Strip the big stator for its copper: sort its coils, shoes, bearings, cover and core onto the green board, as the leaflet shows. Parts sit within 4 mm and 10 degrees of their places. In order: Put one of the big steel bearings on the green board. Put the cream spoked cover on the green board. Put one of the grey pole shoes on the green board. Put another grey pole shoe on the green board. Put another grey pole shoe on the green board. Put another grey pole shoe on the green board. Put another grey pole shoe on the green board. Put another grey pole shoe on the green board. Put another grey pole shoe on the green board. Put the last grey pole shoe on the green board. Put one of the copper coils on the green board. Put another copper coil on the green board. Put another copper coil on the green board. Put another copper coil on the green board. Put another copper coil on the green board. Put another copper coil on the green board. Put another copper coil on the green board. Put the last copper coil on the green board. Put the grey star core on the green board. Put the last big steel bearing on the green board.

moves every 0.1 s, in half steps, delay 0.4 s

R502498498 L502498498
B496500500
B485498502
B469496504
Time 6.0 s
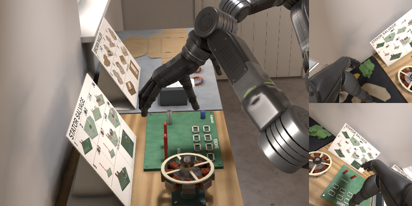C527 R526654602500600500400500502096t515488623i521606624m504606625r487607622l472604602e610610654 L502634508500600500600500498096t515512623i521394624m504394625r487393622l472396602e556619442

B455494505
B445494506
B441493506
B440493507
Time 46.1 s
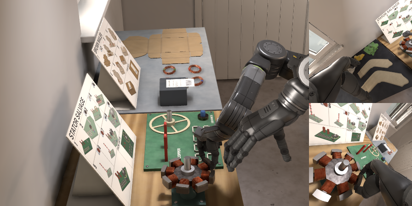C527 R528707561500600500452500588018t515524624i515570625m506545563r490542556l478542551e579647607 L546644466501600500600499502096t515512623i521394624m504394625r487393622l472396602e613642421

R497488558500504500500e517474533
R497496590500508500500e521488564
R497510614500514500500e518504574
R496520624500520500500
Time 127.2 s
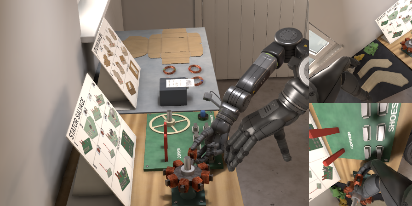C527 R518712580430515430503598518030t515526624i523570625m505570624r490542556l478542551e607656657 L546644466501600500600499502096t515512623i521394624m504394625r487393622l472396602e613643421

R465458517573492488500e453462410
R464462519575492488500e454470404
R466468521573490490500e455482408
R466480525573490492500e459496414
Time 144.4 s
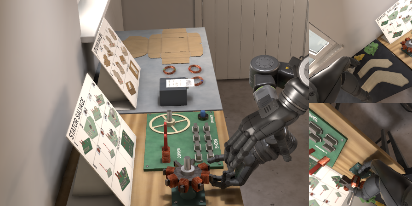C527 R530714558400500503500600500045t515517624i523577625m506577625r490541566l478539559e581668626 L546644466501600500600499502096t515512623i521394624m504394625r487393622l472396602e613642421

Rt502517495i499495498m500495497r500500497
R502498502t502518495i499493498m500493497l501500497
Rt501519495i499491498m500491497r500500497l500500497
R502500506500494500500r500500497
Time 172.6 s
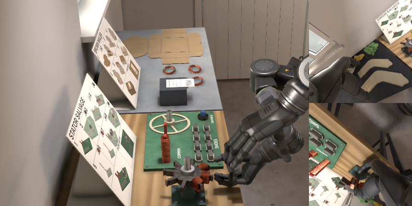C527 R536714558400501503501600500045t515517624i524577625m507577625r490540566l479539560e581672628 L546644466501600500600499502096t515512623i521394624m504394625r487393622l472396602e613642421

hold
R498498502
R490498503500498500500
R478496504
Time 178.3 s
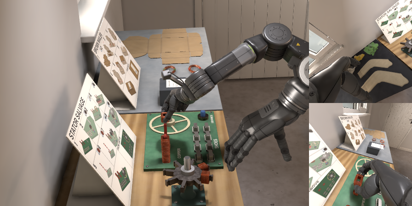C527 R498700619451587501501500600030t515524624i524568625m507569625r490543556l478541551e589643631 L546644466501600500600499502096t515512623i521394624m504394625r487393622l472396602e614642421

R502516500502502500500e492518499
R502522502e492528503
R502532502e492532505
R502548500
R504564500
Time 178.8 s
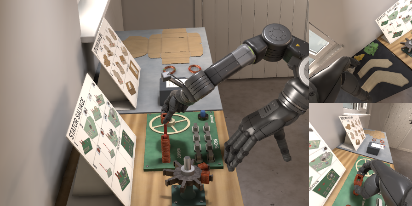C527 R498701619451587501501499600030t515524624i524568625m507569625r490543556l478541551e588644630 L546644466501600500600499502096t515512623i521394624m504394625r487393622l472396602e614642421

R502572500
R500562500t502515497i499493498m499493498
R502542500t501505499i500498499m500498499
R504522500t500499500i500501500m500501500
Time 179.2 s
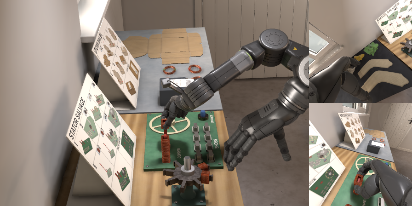C527 R498706619451587503502498600030t515524624i524568625m507568625r490543556l478541551e587649631 L545644466501600500600499502096t515512623i521394624m504394625r487393622l472396602e614642421

Rt500499500i500501500
Rt500498500i500502500m500502500
R502498500t500498500i500502500m500502500
Rt500495500i500506500m500506500r500499501l500499501
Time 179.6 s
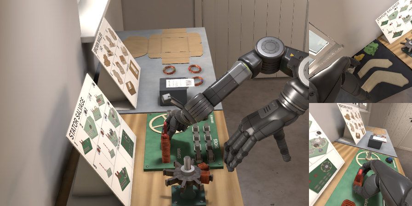C527 R498720619451587503502498600030t515524624i524569625m506569625r490543556l478541551e585655631 L545644466501600500600499502096t515512623i521394624m504394625r487393622l472396602e614642421

Rr500499502l501498503
Rt500497500r500498506l500498505
Rr500499504
R506494500r500497504
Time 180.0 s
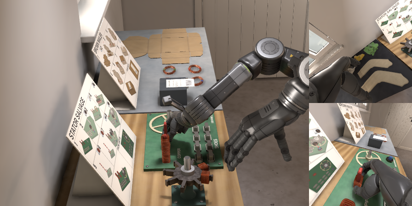C527 R498721619451587503502498600035t515521624i524571625m507571625r490543556l478541551e585655631 L546644466501600500600499502096t515512623i521394624m504394625r487393622l472396602e614642421

R512488501r500499505l501500502
R524478500
R540466499l501500502
R544464496496502502500m500501500l500500502
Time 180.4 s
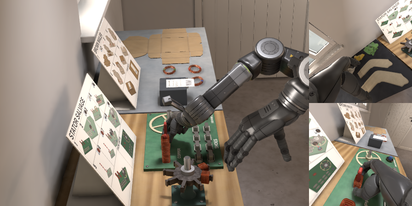C527 R498721619451587503502498600044t515517624i524576625m507576625r490541561l478539555e585655631 L546644466501600500600499502096t515512623i521394624m504394625r487393622l472396602e614642421

R537476487487506507500r500500501
R536488473475514514500
R544490453460522525500
R557490440449530530500
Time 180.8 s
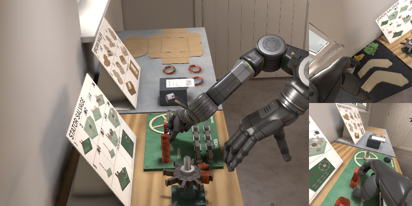C527 R502718618451587503502498600044t515517624i524576625m507576625r490540565l479539558e587653633 L546644466501600500600499502096t515512623i521394624m504394625r487393622l472396602e614642421

R562490431443534536500
R562494427441536535500e518510528
R561498421439534537500
R559502418439534535500
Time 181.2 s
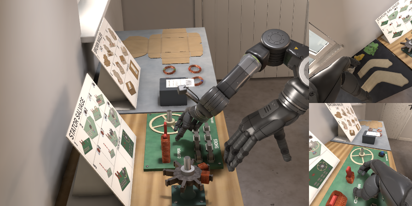C527 R509714613443582494510513599045t515517624i524576625m507577625r490540566l478539559e591651639 L546644466501600500600499502096t515512623i521394624m504394625r487393622l472396602e614642421

R557504418439534535500
R555504418441534535500
R555504416441536537500
R553504414441536537500e472534476
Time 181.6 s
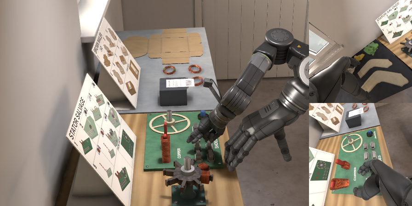C527 R520712599423561482523552582045t515517624i524576625m507577625r490540566l478539559e595653645 L546644466501600500600499502096t515512623i521394624m504394625r487393622l472396602e613643421

R549504414439534537500
R537504411441532535500
R521510411447530532500
R504510420460524525500e454544426
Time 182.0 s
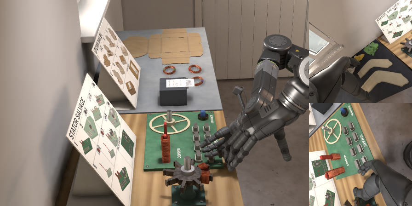C527 R530712583407533483521584550045t515517624i524576625m507577625r490540566l478539559e594659645 L546644466501600500600499502096t515512623i521394624m504394625r487393622l472396602e613642421

R497508440477514514500
R495502461489506507500
hold
hold
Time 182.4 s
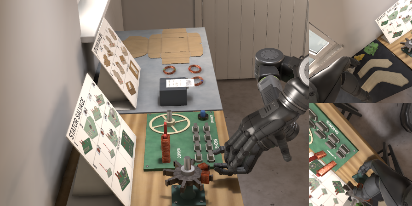C527 R536713566400507497506599511045t515517624i524576625m507577625r490540566l478539559e586668635 L546644466501600500600499502096t515512623i521394624m504394625r487393622l472396602e614642421

hold
hold
hold
hold
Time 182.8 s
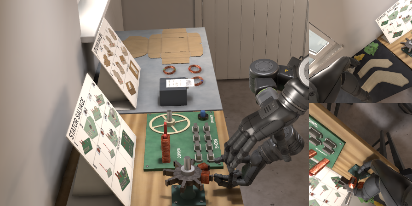C527 R535714557400500503500600500045t515517624i524576625m507577625r490540566l478539559e581672627 L546644466501600500600499502096t515512623i521394624m504394625r487393622l472396602e613642421

R496498502
R490498503
R478498504500498500500
R470498504
R462498503
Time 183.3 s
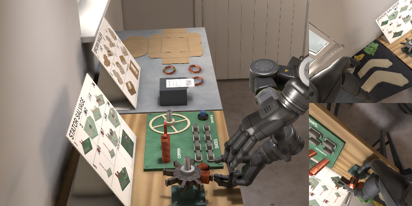C527 R535714558400500503500600500045t515517624i524576625m507577625r490540566l478539559e581672627 L546644466501600500600499502096t515512623i521394624m504394625r487393622l472396602e613642421

R464498503t500503500i500497500m500497500
R472498502t500508500i500492500m500491500
R484498503t500502500i500498500m500497500
Rt501506499i499497499m500497499r500500499
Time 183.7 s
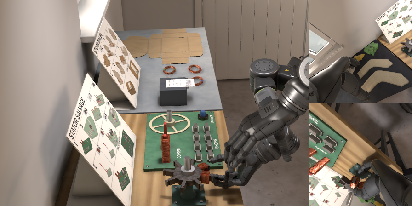C527 R531714558400500502500600500045t515517624i524576625m507577625r490540566l478539559e581672627 L546644466501600500600499502096t515512623i521394624m504394625r487393622l472396602e613642421

Rt501513497i499494499m499495498r500500497l501501498
Rt502521495i499490498m499490497
Rr500500497l501500497
Ri499491498r500500497l500500498
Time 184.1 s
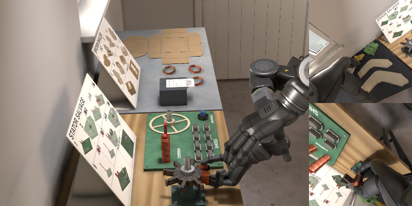C527 R525714558400500502500600500034t515522624i524571625m507571625r490540566l478539559e581672627 L546644466501600500600499502096t515512623i521394624m504394625r487393622l472396602e613642421

R500500504500494500500r500500497l500500498
R497500512500482500500r500500497l500500498e517492535
R492498521500468500500r500500497l500501498e533488563
R488498529500454500500e548488582
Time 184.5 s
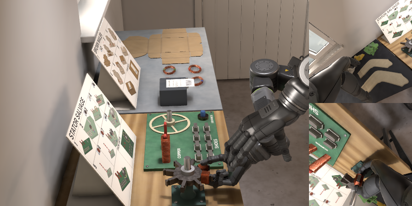C527 R525714558400500502500600500030t515525624i524570625m506570624r490540563l479540557e581672627 L546644466501600500600499502096t515512623i521394624m504394625r487393622l472396602e613642421

R483500533500446500500t502519495r500501497l500501498e557490587
R479500532500444500500e560486581
R478500530500444500500e557480567
R476500526500444500500r499501499l500501498e546470550
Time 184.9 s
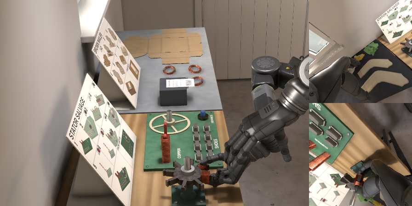C527 R525714559400500492500600500030t515525624i524569625m506569624r490540560l479540554e584671633 L546644466501600500600499502096t515512623i521394624m504394625r487393622l472396602e614642421

R476500522500446500500
R476500518500452498500
R480498518500466500500m500494498r500502499e508452499
R492496521e510478505
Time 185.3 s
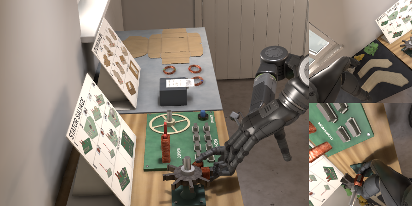C527 R521714563409500458500600500030t515524624i523569625m506569624r491541557l478541552e595668648 L546644466501600500600499502096t515512623i521394624m504394625r487393622l472396602e613642421

R504498528
R511498537500500500500
R513498541e526506524
R513498541e530516528
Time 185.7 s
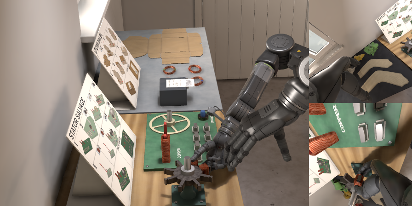C527 R517714565427500432500600500030t515524624i523569625m506569624r490542556l478542551e599659652 L546644466501600500600499502096t515512623i521394624m504394625r487393622l472396602e613642421

R511498537e528518526
R508496527502500500500e521510518
R502490526510498499500e513494509
R495482534524496498500
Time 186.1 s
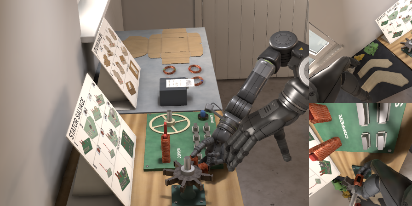C527 R519714572428500431500600500030t515525624i524569625m506569624r490543556l478542550e603659655 L546644466501600500600499502096t515512623i521394624m504394625r487393622l472396602e613642421

R486474547543494493500
R478464552559492491500
R474458554569490489500
R471456556573490490500
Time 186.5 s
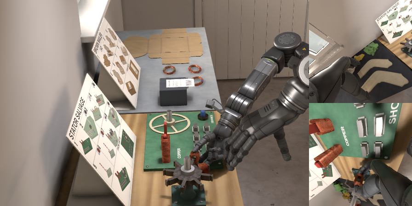C527 R520714578428502430501600502030t515525624i524570625m506570625r490543556l478542550e608661659 L546644466501600500600499502096t515512623i521394624m504394625r487393622l472396602e614642421

R469458556573492490500
R468458554575492490500e462450443
R468458552575492490500
R468458552575490488500e457466434
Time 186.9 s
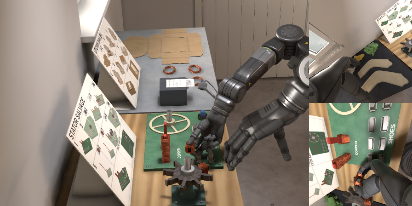C527 R516709587433529432504593536030t515525624i524570625m506570625r490543556l478542550e607653657 L546644466501600500600499502096t515512623i521394624m504394625r487393622l472396602e613642421

R468462554575492490500e457476434
R466470551575492490500e455486432
R464482551571492492500e457502440
R460492553563492491500e456516446
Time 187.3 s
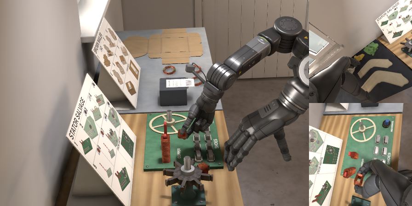C527 R511703599440563450506566575030t515525624i524570625m506570625r490543556l478542550e601643647 L546644466501600500600499502096t515512623i521394624m504394625r487393622l472396602e613642421

R462502549549494494500e465532467
R469504540530498498500e476528480
R482502527514500501500e487522493
Re494508496
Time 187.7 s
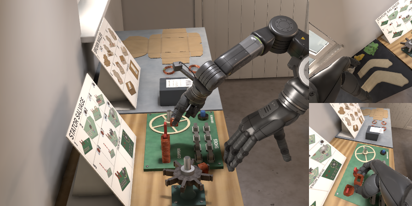C527 R505699610448583482504523597030t515525624i524570625m506570625r490543556l478542550e594639636 L546644466501600500600499502096t515512623i521394624m504394625r487393622l472396602e614642421

R500498504
hold
hold
hold
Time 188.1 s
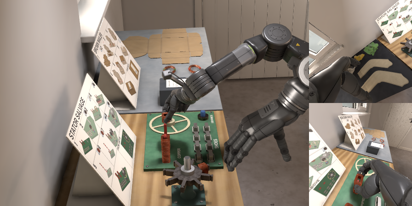C527 R498700618451587501502500600030t515525624i524570625m506570625r490543556l478542550e589644631 L546644466501600500600499502096t515512623i521394624m504394625r487393622l472396602e614642421

hold
R500502498502500498500
R500506496
R500512496502500498500
R502516500
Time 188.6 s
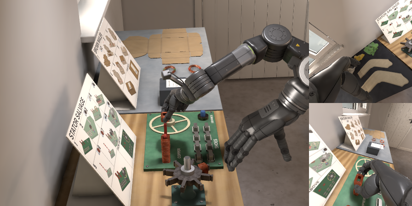C527 R498700619451587501502500600030t515525624i524570625m506570625r490543556l478542550e589644631 L546644466501600500600499502096t515512623i521394624m504394625r487393622l472396602e614642421

R502520502
R504522502
R504534500
R502548500
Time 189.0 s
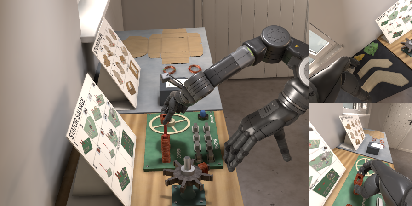C527 R498701618452587502502499600030t515525624i524570625m506570625r490543556l478542550e588645630 L546644466501600500600499502096t515512623i521394624m504394625r487393622l472396602e614642421

R502552500
R502542500t501514497i499493499m500495499
R502524500t500505499i500497499m500498499
R502512502t500499500i500501500m500501500
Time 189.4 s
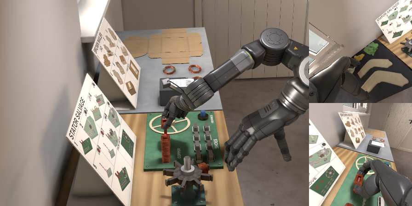C527 R498708618452587502502498600030t515525624i524570625m506570625r490543556l478542550e587647630 L546644466501600500600499502096t515512623i521394624m504394625r487393622l472396602e614642421

Rt500499500i500501500
Rt500498500i500502500m500502500
R502498500t500498500i500502500m500502500
Rt500495500i500504500m500505500r500499501l500499501
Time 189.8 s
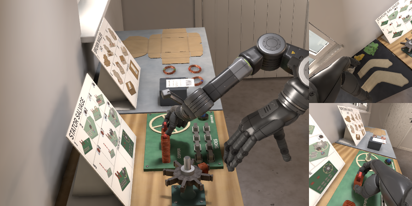C527 R498715618452587502502498600031t515524624i524570625m506570625r490543556l478542550e586651630 L546644466501600500600499502096t515512623i521394624m504394625r487393622l472396602e614642421

Rm500503500r500499502l501497503
Ri500503500m500503500r500498506l500499504
R506494500r500499504l501498504
R514488499l501499505
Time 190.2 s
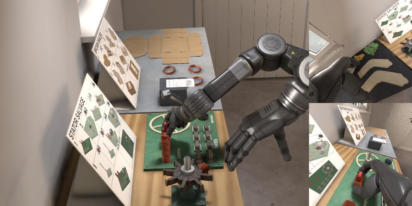C527 R498716618452587502502498600036t514522624i524573625m506573625r490543556l478542551e586652630 L546644466501600500600499502096t515512623i521394624m504394625r487393622l472396602e614642421

R526476500r500498503l501499504
R540466499r500498503l500500503
R544466496496502502500t501499500i500501500r500499503
R537480487489506507500r500500502l500500501
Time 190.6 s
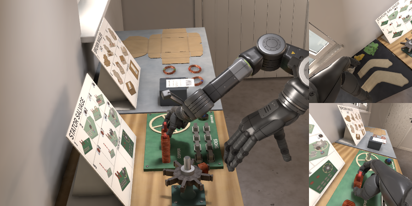C527 R498715618452587502502499600043t514518624i524576625m506576625r490541561l478539555e586652630 L546644466501600500600499502096t515512623i521394624m504394625r487393622l472396602e614642421

R536494471475514514500
R546500454460524523500r500501502
R557502440449530530500
R564502433443534536500e523508536
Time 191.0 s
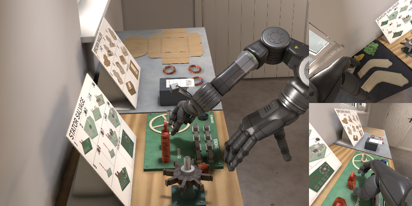C527 R505710617451587501503500600044t515518624i524577625m506576625r490539564l478539559e589648634 L546644466501600500600499502096t515512623i521394624m504394625r487393622l472396602e614642421

R564506427441534537500
R560506423439536537500
R557510420441536535500
R555510418441536535500
